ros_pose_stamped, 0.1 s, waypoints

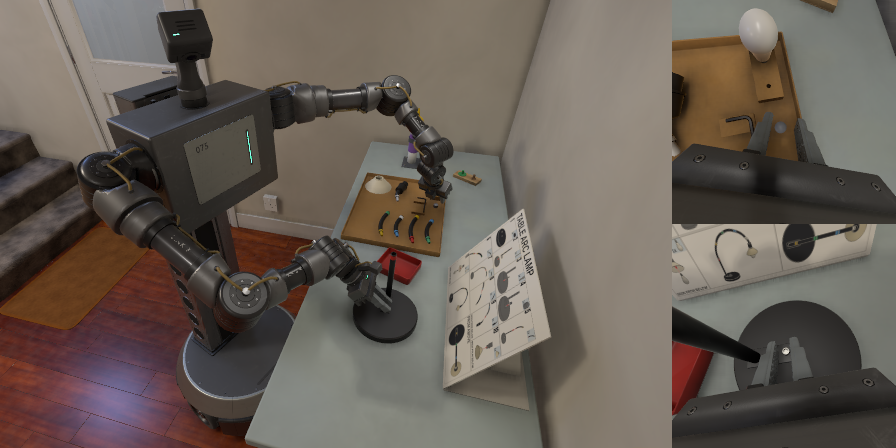R 571 106 42, 65 27 -71, 38 -92 0, 17. L 472 671 45, 2 54 -84, 100 -5 0, 31. Base. Camera 858 -532 863, -46 64 -62, 81 59 0
right_pose: {position: {x: 0.5706, y: 0.1064, z: 0.0416}, orientation: {x: -0.906, y: -0.181, z: -0.375, w: 0.072}}
right_gripper: {position: 0.0174}
left_pose: {position: {x: 0.4719, y: 0.6715, z: 0.0448}, orientation: {x: -0.695, y: -0.661, z: -0.203, w: 0.197}}
left_gripper: {position: 0.0313}
base: {forward: 0.0000, left: 0.0000, turn_left: 0.000}

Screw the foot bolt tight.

right_pose: {position: {x: 0.5722, y: 0.1042, z: 0.0394}, orientation: {x: -0.801, y: -0.463, z: -0.330, w: 0.188}}
left_pose: {position: {x: 0.4727, y: 0.6711, z: 0.0452}, orientation: {x: -0.695, y: -0.661, z: -0.203, w: 0.197}}
